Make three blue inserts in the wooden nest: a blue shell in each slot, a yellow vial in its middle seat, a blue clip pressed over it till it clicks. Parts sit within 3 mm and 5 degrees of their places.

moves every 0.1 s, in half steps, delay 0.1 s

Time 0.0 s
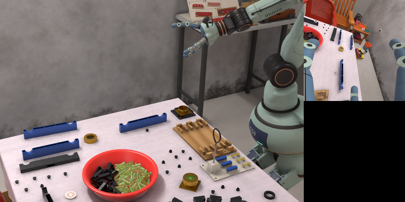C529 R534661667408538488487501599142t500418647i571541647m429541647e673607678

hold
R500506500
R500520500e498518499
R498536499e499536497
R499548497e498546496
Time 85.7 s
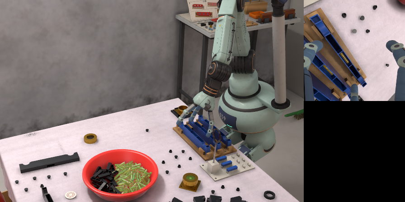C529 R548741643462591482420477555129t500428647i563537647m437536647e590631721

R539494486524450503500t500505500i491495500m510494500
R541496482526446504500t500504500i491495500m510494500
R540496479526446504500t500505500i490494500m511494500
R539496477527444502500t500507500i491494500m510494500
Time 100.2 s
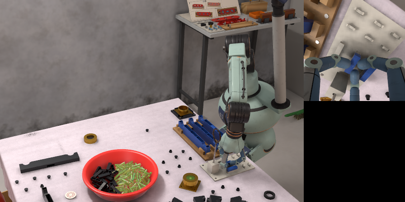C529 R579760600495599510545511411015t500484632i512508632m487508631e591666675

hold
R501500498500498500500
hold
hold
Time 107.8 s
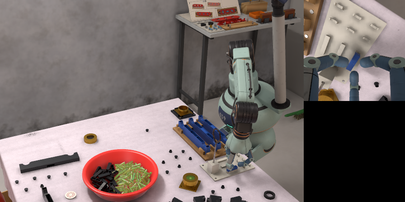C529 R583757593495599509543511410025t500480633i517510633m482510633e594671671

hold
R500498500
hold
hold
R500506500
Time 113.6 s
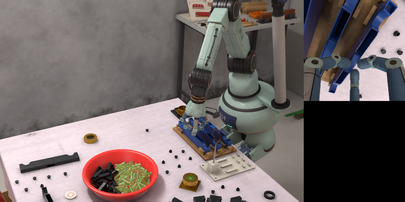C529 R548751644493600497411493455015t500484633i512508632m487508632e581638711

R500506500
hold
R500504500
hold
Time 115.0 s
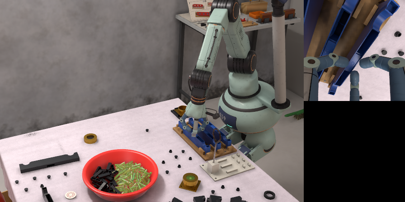C529 R548752644493600497411493455024t500479633i517511632m483510632e581638710

hold
Rm499500501
R502492501
R505476503501500498500
R510464506501502498500i501499500
R515464506501502498500
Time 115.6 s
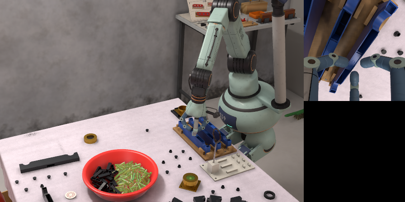C529 R549750644494600497411493455025t500479633i517511632m482511633e582638711

R513474505502502497500
hold
hold
hold
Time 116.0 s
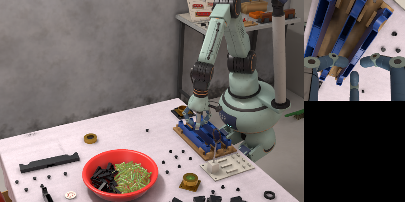C529 R551745645496600498410495456026t500479633i518510632m482510633e583635714

Rt500498502i502501503m498501502
Rt500485510i513508511m487507510
Rt500463516i532519516m468519516
Rt500448512i546527512m454526512
Rt500458505i541524504m459524504
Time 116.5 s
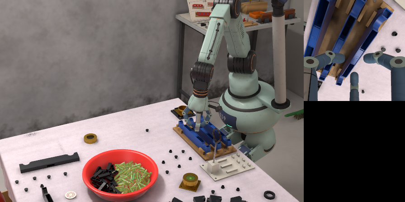C529 R551745645496600498410495456054t500464643i530517643m470517643e583635714

Rt500473498
Ri510506497
Rt500495498
hold
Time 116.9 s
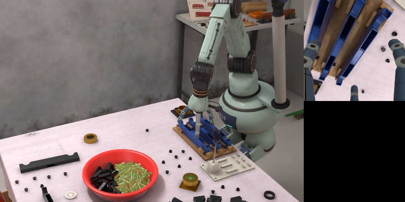C529 R551745645496600498410495456142t500420647i570540647m430541647e583635714

Rt500512500i490494500m510494500
Rt500514500i490494500m510494499
Ri491495500m508495499
R500500500499500502500t500506499i492495499m507496499
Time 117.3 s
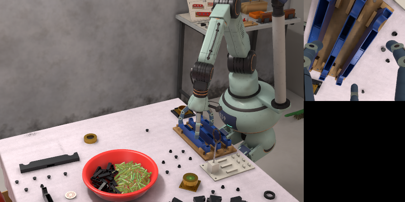C529 R551745645496600498410495456128t500428647i563536647m437536648e583635714

Rt500504500i491495500m509495500
Rt500505500i491495500m510494500
R500502500499500502500t500506500i490494500m510494500
Rt500507500i490495500m510494500
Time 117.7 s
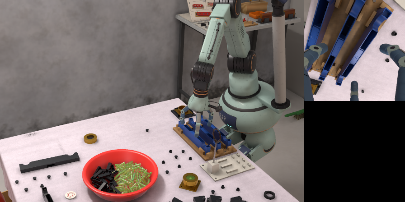C529 R551745645495600497410494456109t500436647i553531647m447531647e584635714

R502502501499500502500t500507500i490495500m510494500
R502502501499500502500t500508500i490494500m510494500
R502502501498498503500t500508500i490494500m510494500
R500502500t500508500i490494500m510494500
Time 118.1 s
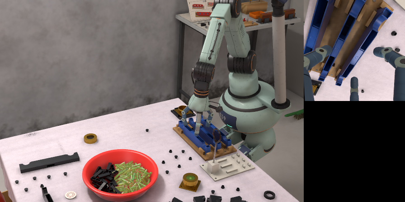C529 R551745645493600497411493456086t500444647i542525647m458524647e584635714

R500502500498500503500t500508500i489494500m511494500
R500504500t500511500i489494500m511494500
R500502500498500503500t500512500i489493500m511494500
R500502500499500506500t500512500i489493500m511494500
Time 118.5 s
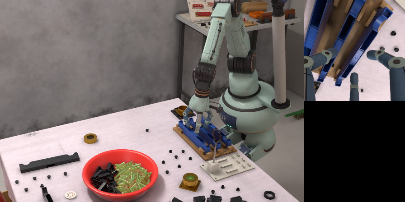C529 R551746645491599495411490456060t500455647i530517647m470517647e584635715

R502504501499500506500t500512500i489493500m511494500
R502504501497500505500t500513500i494497500m505497500
R500504500497500505500t500513500i495497500m505497500
R500502500497500505500i498499499m502499499
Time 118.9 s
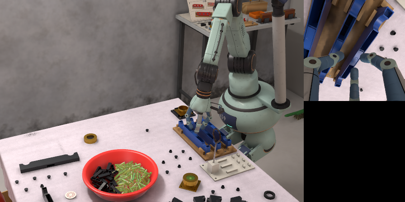C529 R551746645487599494411486456032t500470647i518510647m482511647e585634716

R500504500497500505500t500509496i486492493m515491493
R502504501497500505500t500504500i499500500m501499500
R502506501497500505500t500509497i490494495m510494495
R501504498496500507500t500515493i484491489m516491489
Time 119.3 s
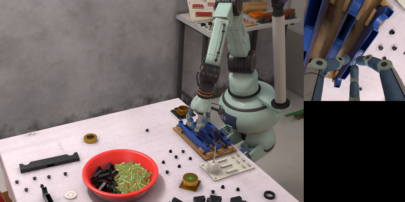C529 R551747645483598492412481456011t500482645i510506644m490506644e586634716

R503504499t500499501i505503502m495503502
R502502501499500502500
hold
Ri505503502
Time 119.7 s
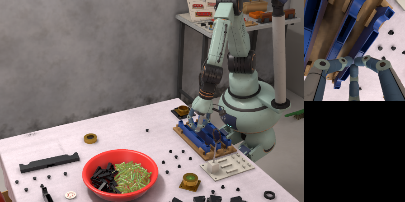C529 R552748645480597490413478456010t500485645i511506645m489506644e586633717

hold
R498504499
R497510501
R497516501
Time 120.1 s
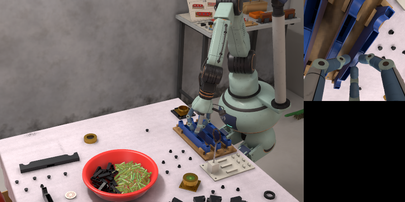C529 R551748645480597490413478457020t500482647i515509647m484509647e586633716

R498518499
R500518500
R500524500
R500528500
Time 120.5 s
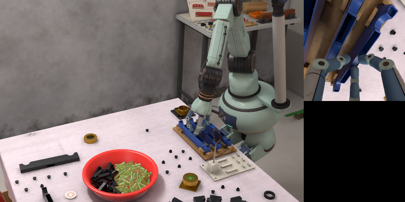C529 R551750645480597489413477457019t500482647i514509646m486509645e586634715

R500532500503500499500i502500502m498500502
R500534500i503500503m498500503
Rm498500504
Ri504501504m497501504
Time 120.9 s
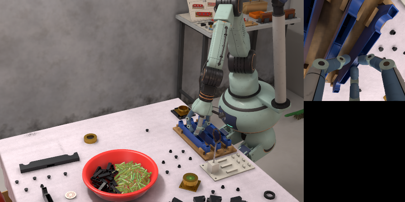C529 R551751645478597489413476457018t500482647i514509644m485509644e586634715

hold
Ri504501504m497501504
Ri505501505m496501505
hold
Ri506501505m496501505
Ri507502505
Rm495502505
Ri508502505
Rm494502505
Ri509502505
hold
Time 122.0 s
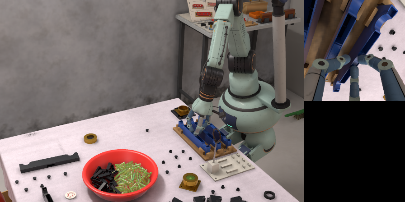C529 R551750645478597489413475457018t500482647i514509646m486509646e586634715

Rm493502504
Ri510503504
Rm492503504
Ri511503504
Ri511503505m491503505
Ri512503505
hold
Rm490503505
Ri513503505
hold
Ri514503505m489503505
Ri514504506m489503506
Rm488503506
Ri515504506
Rm487503506
Ri516504506
Rm486504506
hold
Ri517504506
Rm485504506
Ri518504506
Rm484504506
hold
Ri519504506
Rm483504506
Ri520504507
Rm482504507
Ri521505507
hold
Rm481505507
Ri522505507
hold
Ri523505507m480505507
hold
Ri524505507m479505507
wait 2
Ri525505507m478505507
hold
Ri526505507m477505507
hold
Ri524506506
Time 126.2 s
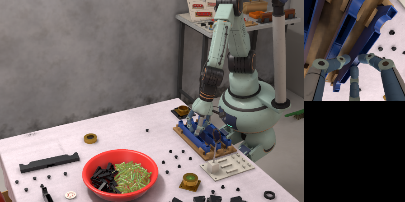C529 R551750645478597488413475457020t500482647i517509647m485509647e586634715

hold
Ri521506505m478505506
Ri519506505
hold
Ri517506505m477505506
R497534501504500498500
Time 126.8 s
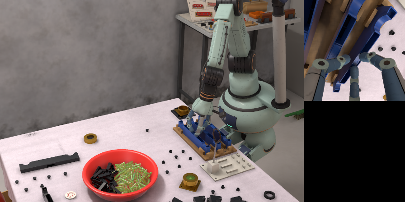C529 R551750645478597488413475457022t500482647i519509647m485509647e586634715

R497524501503500499500i516506505
R499510502i515506505
R504494505i513506504m479505505
R516484509i507504502
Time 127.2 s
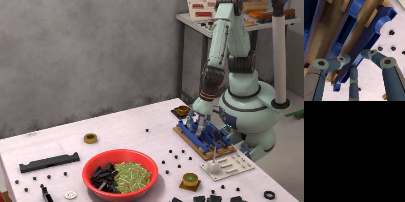C529 R552749645478597489413475457034t500482647i529510651m476511650e586634716

R536486519i492500498m504500499
R551494523501500498500i485496496m517496496
R549504524502500497500i485496495m519496495
R534506518i490497496m513497496
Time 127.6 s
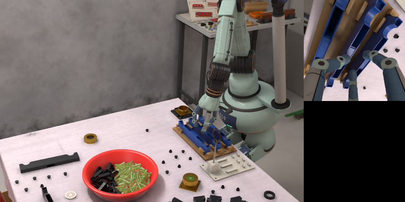C529 R560747649479597489413476456031t500482647i523511649m475511650e589631720

R517504507
R506500501
R500500500
hold
R500502500
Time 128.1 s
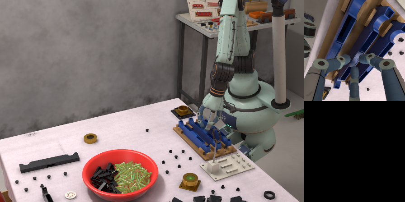C529 R563748651480597490413477456021t500482647i516509646m484510647e590630722

R500508500
R501514503
R501518503
R499518502
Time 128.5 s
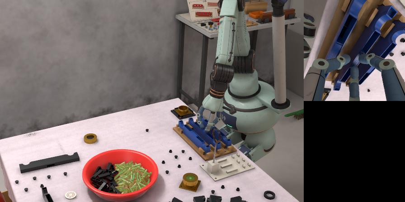C529 R563750651480597490413477457021t500482647i516509646m484510647e590630721

R500522500m500499500
R501528498
R501532498i502499502
R500532500
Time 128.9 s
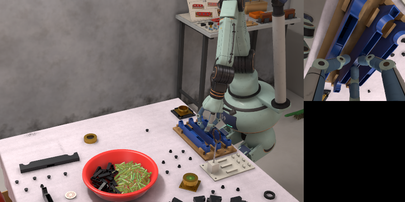C529 R563751651479597489413476457017t500482647i512509644m487509644e590631720

Ri505499504m496500504
Ri507500505m494500505
Ri509500506m492500506
Ri510500507m490501507
R499530502i512501507m488501507
Ri513501507m486502507
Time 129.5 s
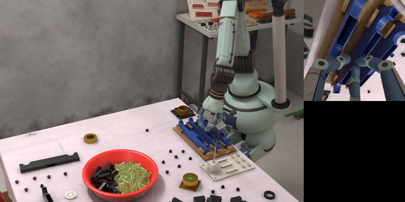C529 R563751651479597488413476457012t500482646i510508644m491508643e590631720

Ri515501507m485502507
Ri516501507m483502507
Ri518502508m482503508
Ri519502508m480503508
Ri520502508m479503508
Ri522502508m478503508
Ri523502508m476503508
Ri524503508m476503508
Ri525503508m475503508
Ri527503508m475504508
Ri526503507m475504508
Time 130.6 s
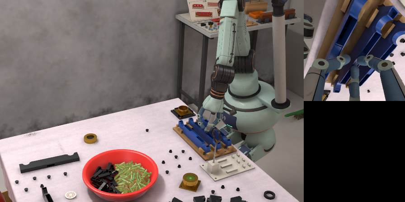C529 R563750651479597488413476457017t500482646i513509646m487509645e590631720

Ri525502506
Rm477503507
Ri520501505
Ri515501505m478502506
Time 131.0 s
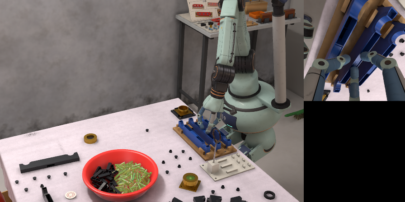C529 R563750651478597488413475457028t500482647i528509650m483510647e590630720

Ri506499501
R497532501i503499501
R498524499500500496500i500499500m478501506
R500512500499500497500i497499499m478501506
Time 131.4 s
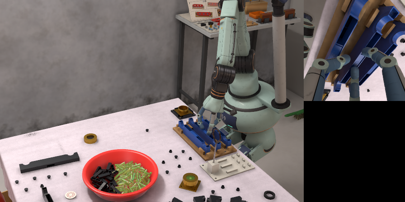C529 R563750651478597489413475456030t500482647i530508651m484510647e590631720

R505494503i495499499m479501506
R515482511i494499498
R533482519i492499497m499500500
R550490525501502498500i490502497m516499496
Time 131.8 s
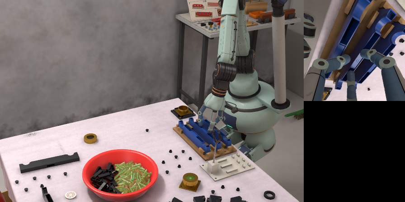C529 R566747652478597489413476457038t500482647i525507650m464511653e591630723

R545502522m519498495
R534510518502500497500m514499495
R516506509i498500499m507499497
hold
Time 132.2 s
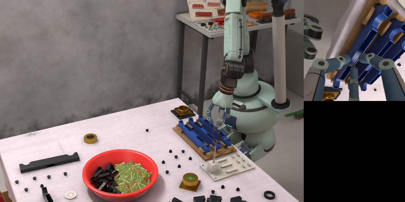C529 R574748657480597490413477457022t500482647i517509647m483509647e593628726

hold
R501502498
R501508498
R500514500
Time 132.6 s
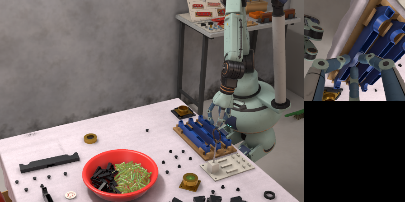C529 R575748657480597490413478457020t500482647i516509647m484509647e593628727

R499516502
R500518500
R500522500
R500526500
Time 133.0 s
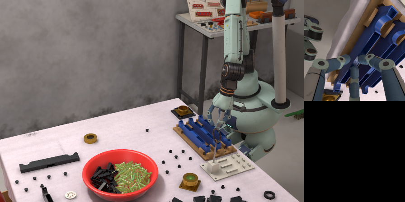C529 R574750657480597490413477457018t500482647i514509645m486509645e593628725

R500530500i502500502m498500502
R502534501i503500503
Rm498500503
Ri504500504m498499504
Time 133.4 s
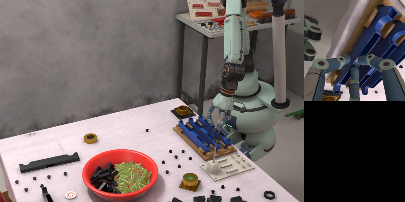C529 R575751657479597489413476457019t500482647i513510644m485510644e593628724

hold
Ri505499504
Ri506499504m498498504
Ri506499505m497498505
R499532502t500493500i514503505m490502505
R500520500501500498500t500481500i527511503m477510504
R500504500500500500500t500476500i537516501m466515502
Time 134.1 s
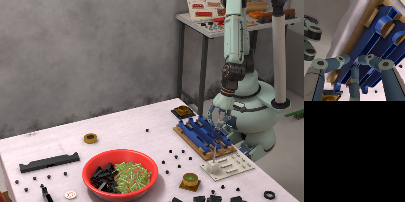C529 R575750657479597489413476457021t500479647i514510646m486510646e593628725

R498482499i539517500m462516501
R497456501i528516498m468514499
R496426502493500496500i501503499m495504498
R494408506486498496500i488497500m509498499
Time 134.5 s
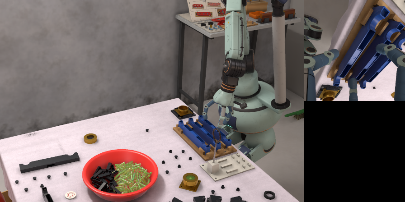C529 R575744657479597488413476457090t500457647i553527646m449526647e594627729

R487400511478496494500i485495500m514495500
R485406514472496493500i490496500
R487426511476498493500
R490446508482498494500
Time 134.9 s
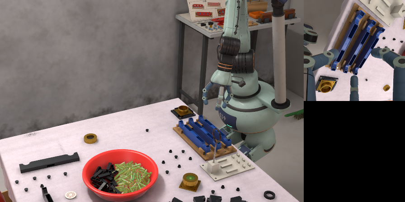C529 R572723659483594471413472460072t500457647i539522646m461522647e599623749

R494474503
R497492501497500501500
hold
hold
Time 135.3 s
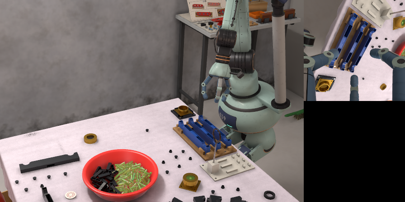C529 R571718659485593466413471461071t500457647i538521647m462522647e602623756

hold
hold
R500500500
hold
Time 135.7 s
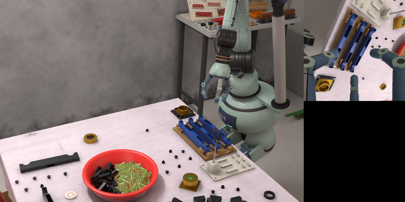C529 R571718659485593466413471461071t500457647i538521647m462522647e602623756

hold
hold
hold
hold
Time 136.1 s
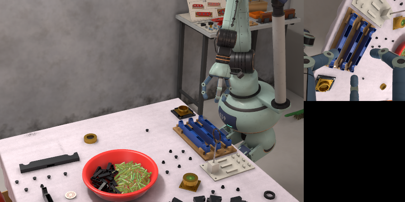C529 R571718659485593466413471461071t500457647i538521647m462522647e602623756

done
